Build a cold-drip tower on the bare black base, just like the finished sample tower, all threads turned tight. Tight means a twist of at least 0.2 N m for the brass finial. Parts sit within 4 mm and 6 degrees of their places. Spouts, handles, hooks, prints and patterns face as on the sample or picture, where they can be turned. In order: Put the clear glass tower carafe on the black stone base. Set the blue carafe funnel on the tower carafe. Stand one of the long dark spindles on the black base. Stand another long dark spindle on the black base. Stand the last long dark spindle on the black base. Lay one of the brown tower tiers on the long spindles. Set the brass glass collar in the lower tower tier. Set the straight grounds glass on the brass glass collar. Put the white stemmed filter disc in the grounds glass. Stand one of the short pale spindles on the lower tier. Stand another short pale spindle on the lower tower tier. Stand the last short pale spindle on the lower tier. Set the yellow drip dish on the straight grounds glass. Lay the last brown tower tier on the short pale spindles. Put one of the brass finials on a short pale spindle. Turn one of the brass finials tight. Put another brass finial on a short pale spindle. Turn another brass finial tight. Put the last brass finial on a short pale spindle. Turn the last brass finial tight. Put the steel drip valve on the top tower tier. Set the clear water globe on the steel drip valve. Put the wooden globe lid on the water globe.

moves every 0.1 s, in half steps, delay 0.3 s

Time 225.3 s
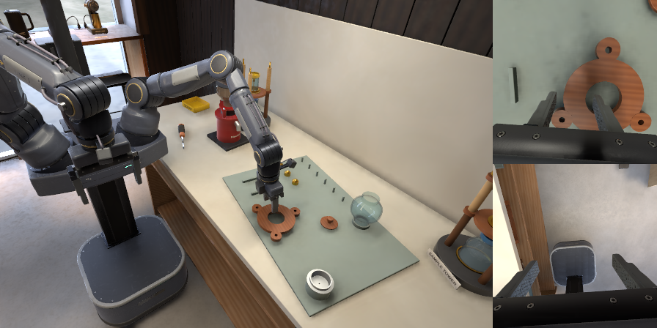C536 R424619375500600500420500440110e356541412 L526687433513599506537500407054e484583482

L497498501500500500460
L497498501500500500460
L497498501500500500460
hold
L497498501498500499460
L497498501498500499462
L497492501500500500500
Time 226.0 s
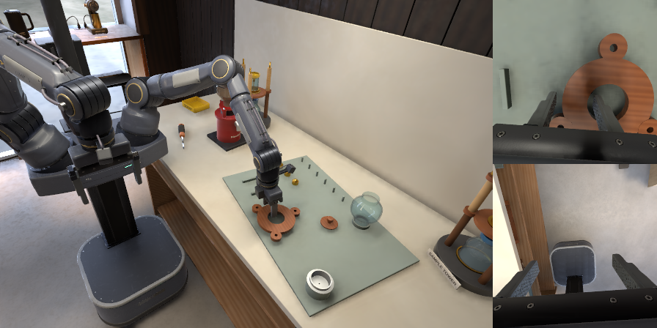C536 R424619375500600500420500440110e356541412 L526690433513599506537500407045e484583482

L497468501
L498446499
L498456499
L497480501
hold
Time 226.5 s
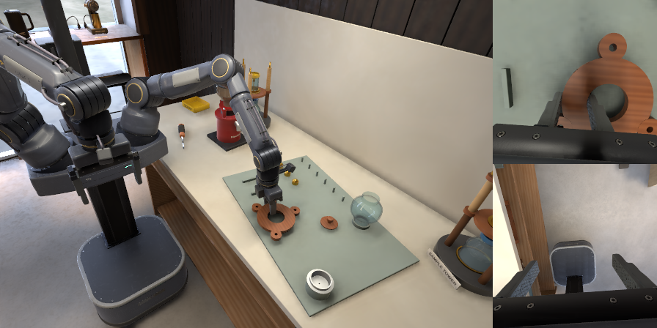C536 R424619375500600500420500440110e356541412 L526686433513599505537500407037e483580483

hold
L499454516
L500412533500502500500
L501398553498504499500
L502410570e477444566
